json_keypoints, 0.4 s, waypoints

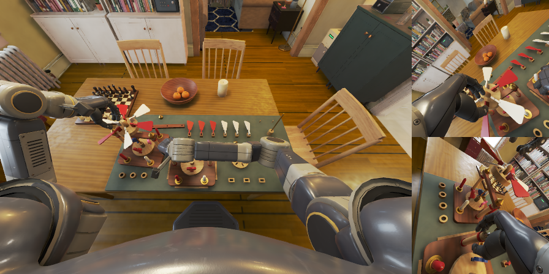R 355 160 137, 4 -2 -100, 65 76 1, 28, tips 15 25 125, 24 68 125, 6 69 125, -10 40 64, -21 38 57. L 412 340 317, 0 0 -100, -99 17 0, 23, tips 15 -27 125, 24 -66 125, 6 -66 125, -10 -40 66, -21 -39 59. Base. Head 0 58. Camera 102 2 712, 53 0 -85, 0 -100 0
{"right": {"points": [350.8, 162.2, 257.1, 339.4, 141.1, 137.0, 370.9, 177.9, 137.4], "thumb": [15.2, 24.8, 124.8], "index": [24.1, 67.9, 125.2], "middle": [6.3, 68.7, 125.1], "ring": [-9.6, 39.5, 64.2], "little": [-21.1, 38.3, 57.4]}, "left": {"points": [412.8, 340.3, 437.1, 391.1, 344.1, 317.1, 433.6, 336.8, 317.0], "thumb": [14.8, -27.5, 124.6], "index": [23.8, -65.8, 125.1], "middle": [6.0, -65.5, 125.0], "ring": [-9.5, -40.5, 65.9], "little": [-20.9, -39.1, 59.4]}, "base": [0.0, 0.0, 0.000], "head": [-0.001, 1.012]}

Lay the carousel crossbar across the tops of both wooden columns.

{"right": {"points": [350.9, 161.9, 299.4, 339.4, 140.6, 179.4, 371.1, 177.7, 179.7], "thumb": [15.3, 25.0, 124.8], "index": [24.0, 68.8, 125.1], "middle": [6.3, 69.5, 125.1], "ring": [-9.6, 39.5, 66.2], "little": [-21.4, 39.3, 59.6]}, "left": {"points": [412.8, 340.3, 437.0, 391.0, 344.2, 317.1, 433.9, 336.8, 316.9], "thumb": [14.9, -27.3, 124.5], "index": [23.8, -65.7, 125.0], "middle": [6.0, -65.4, 125.0], "ring": [-9.6, -40.5, 65.6], "little": [-20.7, -39.1, 59.5]}}
